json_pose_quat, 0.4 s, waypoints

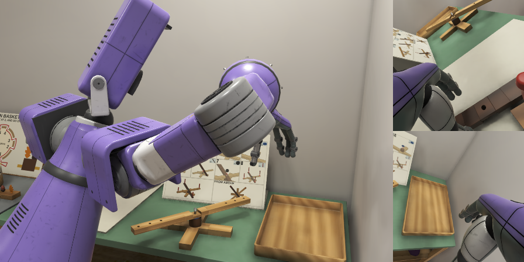R 404 -267 381, 0 0 -100, 100 0 0, 96, tips 15 -12 123, 21 106 124, 4 106 125, -13 107 122. L 346 584 65, 0 0 -100, -47 88 0, 58, tips 15 -10 124, 21 -83 126, 4 -83 126, -12 -84 122. Base. Camera -340 -862 699, 62 74 -26, 76 -65 0
{"right": {"position": [0.404, -0.267, 0.381], "rotation": [0.001, -0.706, -0.708, 0.000], "gripper": 0.096, "thumb": [0.015, -0.012, 0.123], "index": [0.021, 0.106, 0.124], "middle": [0.004, 0.106, 0.125], "ring": [-0.013, 0.107, 0.122]}, "left": {"position": [0.346, 0.584, 0.065], "rotation": [0.002, -0.245, 0.970, -0.002], "gripper": 0.058, "thumb": [0.015, -0.010, 0.124], "index": [0.021, -0.083, 0.126], "middle": [0.004, -0.083, 0.126], "ring": [-0.012, -0.084, 0.122]}, "base": [0.000, 0.000, 0.000]}

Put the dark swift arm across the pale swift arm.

{"left": {"position": [0.345, 0.583, 0.048], "rotation": [-0.003, -0.249, 0.969, 0.001], "gripper": 0.047, "thumb": [0.015, -0.016, 0.125], "index": [0.021, -0.079, 0.126], "middle": [0.004, -0.078, 0.126], "ring": [-0.012, -0.079, 0.122]}}
